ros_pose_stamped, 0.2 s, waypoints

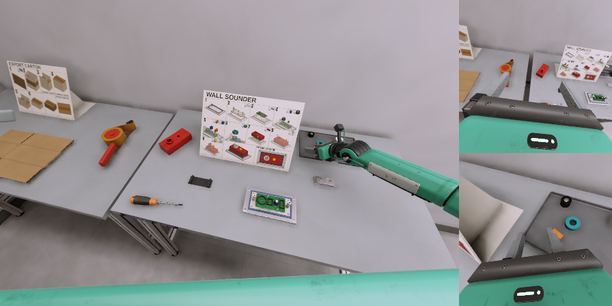R 696 -409 56, 71 27 -65, 36 -93 0, 48. L 442 456 474, 83 -25 -50, -30 -95 -2, 110. Base. Head -2 49. Camera 132 -3 684, 66 -3 -75, -4 -100 0
right_pose: {position: {x: 0.6955, y: -0.4094, z: 0.0560}, orientation: {x: -0.893, y: -0.165, z: -0.412, w: 0.076}}
right_gripper: {position: 0.0476}
left_pose: {position: {x: 0.4417, y: 0.4556, z: 0.4741}, orientation: {x: 0.855, y: -0.137, z: 0.496, w: 0.066}}
left_gripper: {position: 0.1100}
base: {forward: 0.0000, left: 0.0000, turn_left: 0.000}
head: {pan: -0.040, tilt: 0.849}

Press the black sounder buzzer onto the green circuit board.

right_pose: {position: {x: 0.7484, y: -0.4302, z: 0.0548}, orientation: {x: -0.902, y: -0.096, z: -0.419, w: 0.039}}
left_pose: {position: {x: 0.4418, y: 0.4558, z: 0.4740}, orientation: {x: 0.855, y: -0.137, z: 0.496, w: 0.066}}
base: {forward: 0.0000, left: 0.0001, turn_left: 0.000}
head: {pan: -0.041, tilt: 0.849}
